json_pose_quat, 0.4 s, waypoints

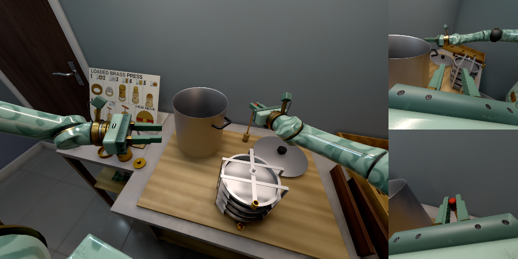R 738 -4 1040, 80 57 -19, 58 -82 1, 14. L 381 239 1112, 49 -86 -14, -87 -50 1, 36. Base. Camera 133 31 1410, 68 27 -68, 37 -93 0
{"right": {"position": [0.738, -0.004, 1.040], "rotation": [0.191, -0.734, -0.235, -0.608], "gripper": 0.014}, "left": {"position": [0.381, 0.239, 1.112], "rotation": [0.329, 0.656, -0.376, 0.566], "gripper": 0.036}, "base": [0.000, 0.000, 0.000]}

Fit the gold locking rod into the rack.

{"right": {"position": [0.718, -0.005, 1.135], "rotation": [0.221, -0.719, -0.271, -0.600], "gripper": 0.000}, "left": {"position": [0.372, 0.146, 1.064], "rotation": [0.358, 0.640, -0.481, 0.481]}}
